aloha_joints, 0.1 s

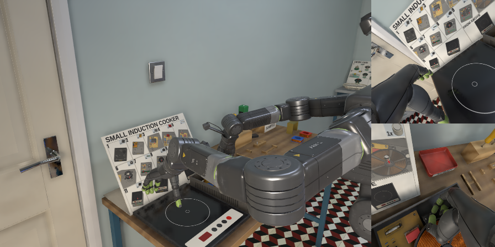R joints 79 -5 -91 59 59 -83 123, 547 97 54, -7 38 -92, 59 -73 -35, 0, tips 18 35 106, 19 54 107, 7 44 66, -10 42 59, -21 40 54. L joints 54 87 -60 104 72 -47 24, 453 471 134, 0 0 -100, -100 -1 0, 96, tips 15 12 123, 21 -106 124, 4 -106 125, -13 -107 122, -28 -104 102. Torso joints 286. Base. Camera -135 940 627, 69 -65 -32, -69 -72 -2
[0.938, 1.526, -1.041, 1.823, 1.256, -0.822, 0.413, 1.00, 0.015, 0.012, 0.123, 0.021, -0.106, 0.124, 0.004, -0.106, 0.125, -0.013, -0.107, 0.122, -0.028, -0.104, 0.102, 1.382, -0.087, -1.593, 1.024, 1.032, -1.443, 2.148, 0.00, 0.018, 0.035, 0.106, 0.019, 0.054, 0.107, 0.007, 0.044, 0.066, -0.010, 0.042, 0.059, -0.021, 0.040, 0.054, 0.286, 0.000, 0.000, 0.000]

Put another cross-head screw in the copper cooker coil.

[0.938, 1.526, -1.041, 1.823, 1.256, -0.822, 0.413, 1.00, 0.015, 0.012, 0.123, 0.021, -0.106, 0.124, 0.004, -0.106, 0.125, -0.013, -0.107, 0.122, -0.028, -0.104, 0.102, 1.377, -0.088, -1.595, 1.020, 1.028, -1.438, 2.147, 0.00, 0.018, 0.039, 0.104, 0.020, 0.051, 0.107, 0.007, 0.044, 0.067, -0.011, 0.042, 0.060, -0.021, 0.040, 0.054, 0.286, 0.000, 0.000, 0.000]
